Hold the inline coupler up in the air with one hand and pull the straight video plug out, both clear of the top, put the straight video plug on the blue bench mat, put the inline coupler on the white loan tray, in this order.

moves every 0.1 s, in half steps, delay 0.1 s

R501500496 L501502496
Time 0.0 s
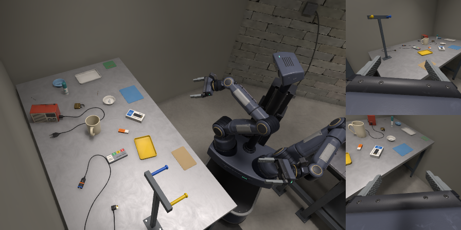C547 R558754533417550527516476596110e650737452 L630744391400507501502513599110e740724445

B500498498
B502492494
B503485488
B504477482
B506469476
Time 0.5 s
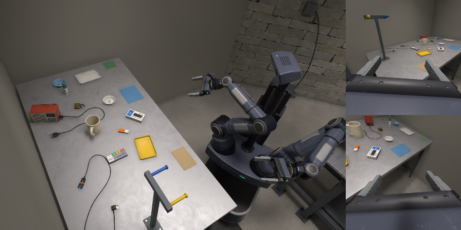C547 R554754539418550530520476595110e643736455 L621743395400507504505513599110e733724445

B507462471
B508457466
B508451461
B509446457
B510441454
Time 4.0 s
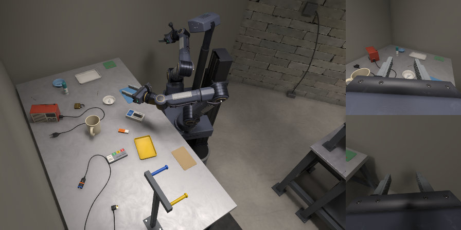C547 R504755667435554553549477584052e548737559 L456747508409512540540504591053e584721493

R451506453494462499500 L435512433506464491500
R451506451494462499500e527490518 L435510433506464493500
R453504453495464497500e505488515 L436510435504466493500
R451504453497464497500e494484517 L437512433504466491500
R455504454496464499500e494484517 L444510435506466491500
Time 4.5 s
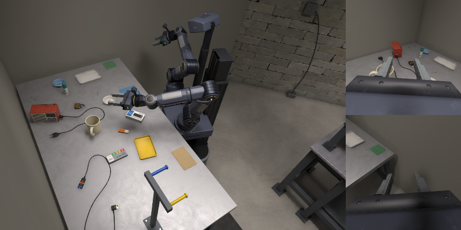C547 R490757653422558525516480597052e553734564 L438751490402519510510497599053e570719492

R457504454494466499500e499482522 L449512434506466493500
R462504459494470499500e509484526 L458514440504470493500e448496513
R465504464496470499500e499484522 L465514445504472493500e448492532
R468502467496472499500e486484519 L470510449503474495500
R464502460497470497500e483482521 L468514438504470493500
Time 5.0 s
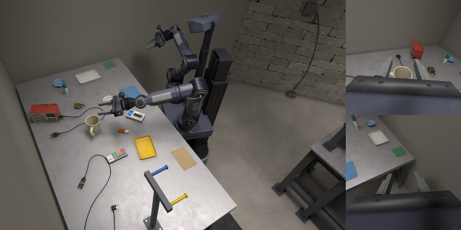C547 R478758641420560497485485598052e552730569 L426756472405527482479492597053e556717497

R459504452495464497500e488478528 L467520425504466491500
R457504452494462499500e485476534 L469522426504466493500
R457504452494464499500e481476533 L475526425504464493500
R457504452494464499500e486476538 L479528424506464493500e423518537
R459502452494462499500e494474548 L486530423506466493500e431524518
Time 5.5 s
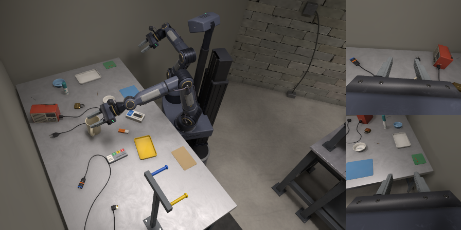C547 R467759629427561470455489589052e548724578 L418763453417535457451491587053e535719510

R461502451494462499500 L492534421506466491500e433528508
R461502451494462499500 L495538419504464491500e433532498
R461502453497464497500 L499542418504464491500e437536491
R461502453497464497500 L505540419506464491500e440538485
R461502453494464499500 L507542420506466491500e444540474
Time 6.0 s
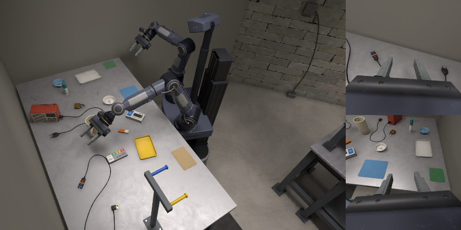C547 R456760615444561444426494567052e545717594 L417774431439545434425493565053e518728509

R464502456494464499500 L509542420504466493500e447544468
R464504456494464499500 L513544421504466493500
R462504457495464497500 L510544422504466491500
R466502460497468497500 L510540426506468491500
R469502463496470499500 L511538431506470493500e461566445
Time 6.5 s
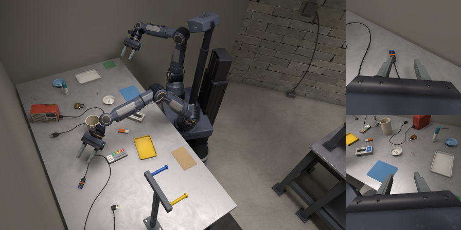C547 R444761602470559425407499536052e536714618 L419787408469553421406498535053e503743498

R476502470496476499500 L512530445503476495500e472558447
R484498480496482499500 L510520463501484496500
R494496491498492502500 L506506483500492498500
R498496500500498502500 L503500497500498500500
hold
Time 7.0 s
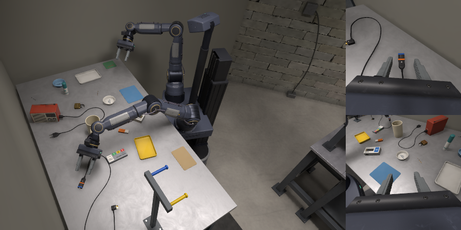C547 R440761598479557421403500525052e530717639 L421791401479555419403500525053e499752490

R504500501
hold
hold
hold
hold
R506498501 L502496500
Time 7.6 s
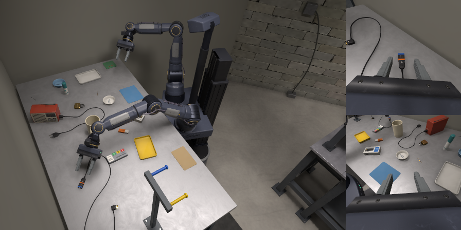C547 R441761598479557421403500525052e530717639 L421791401479554419403500525053e499752490

hold
L502496500
R504498501
hold
hold
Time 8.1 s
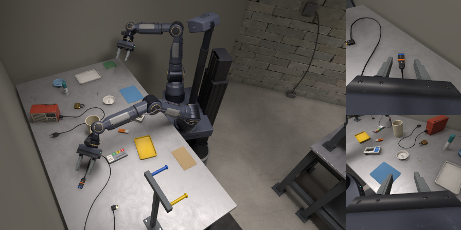C547 R441761598479557421403500525052e531716637 L421791401479554419403500525053e499752490

L502514492500498500500
L499532485500496500500
L498544479500496500500
L498544481500496500500
L501536486
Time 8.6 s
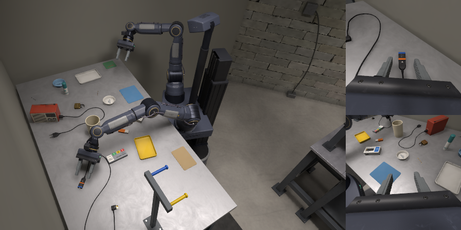C547 R441761598479557421403500525052e531716637 L420800396482555418402500522053e496758487

L502524492
L503510497
L502502498
hold
L502498500500500500460
L500500500500500500460
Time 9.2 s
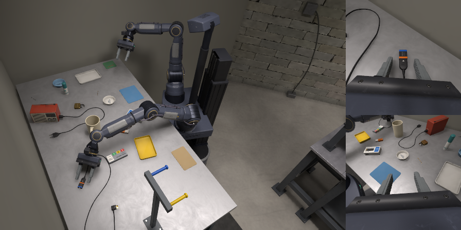C547 R441761598479557421403500525052e531716637 L420803395482555418402500522053e496760487

L500500500500500500460
L502498500500500502460
L502498502500500502470
L502498502
hold
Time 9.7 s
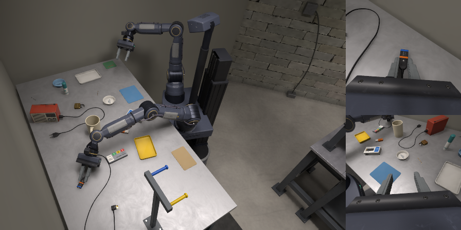C547 R441761598479557421403500525052e531716637 L420803395481554418402500522019e495760487

hold
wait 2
R503498497e497502503 L503478505
R502498490500498500500e496506518 L504456509
R503496488500496500500e495516554 L503436517500506500500
R503492488500494500500e491526580 L497432526500512500500
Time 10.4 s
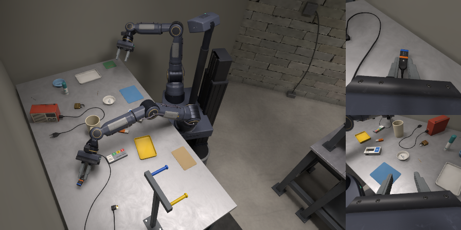C547 R441761596481557420403500524052e530718642 L420795397480554418403500524019e497756488

R501490484500494502500 L492430537500522500500e536444506
R500492482500494502500e482522547 L489436543500532500500
R500492473500492500500e473524541 L488438545500536500500
R498492471500492500500e465526540 L486438548500538500500
R498492471500490500500 L486442548500536500500
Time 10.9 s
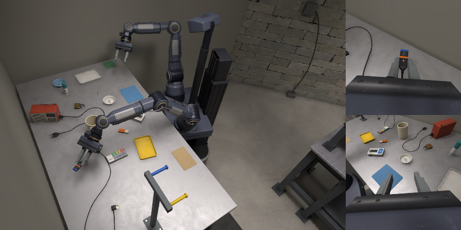C547 R440759590486557419401500517052e524724656 L417778409458554427413500550019e510741489

R499490467500490500500 L488440548500536500500
R497490465500490500500 L489444551502536500500
R497490465500488500500 L493448552502538500500
R497488467498488502500 L495454554500538500500
R497488467498490502500 L496458556500536500500
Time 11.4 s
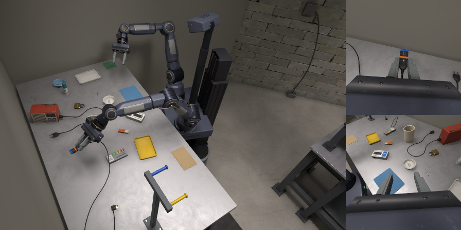C547 R439757580495557418400500506052e513730661 L413763423435554446436500577019e523732486

R499490467500490500500 L500464559500536500500e545490473
R499488465500488500500 L503468562502538500500e546494465
R497490467500490500500 L509474563502536500500e544498464
R497490467500490500500 L511478566500536500500e542502466
R497490467500488500500 L512484568500538500500e538506467
